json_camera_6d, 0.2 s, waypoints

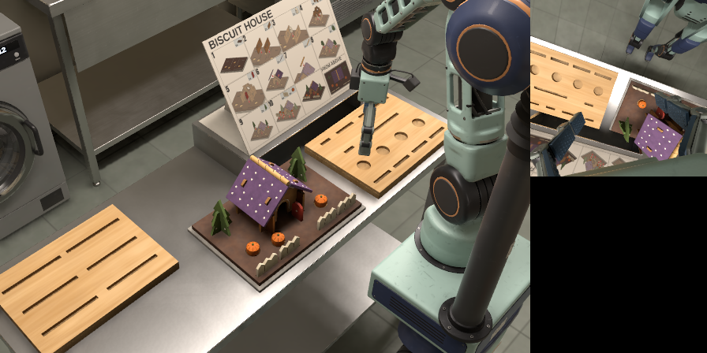R 233 -101 1528, -1 72 70, -17 69 -71, 138. Base. Camera 1196, 0 -71 -70
{"arm": {"position": [0.233, -0.101, 1.528], "rotation": [0.985, 0.127, -0.120, -0.175, 0.686, -0.706], "gripper": 0.138}, "base": [0.000, 0.000, 0.000]}

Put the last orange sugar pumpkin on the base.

{"done": true}
